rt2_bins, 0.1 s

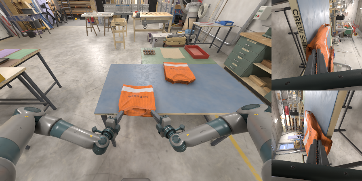R 566 -122 833, 89 35 -28, -30 0 -95, 3. L 561 100 833, 92 -28 -29, 30 1 95, 4. Base. Head 0 43. Camera 138 0 1450, 73 0 -68, 0 -100 0

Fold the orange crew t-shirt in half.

0 128 128 128 128 128 128 251 128 128 128 128 128 128 252 128 128 128 128 128
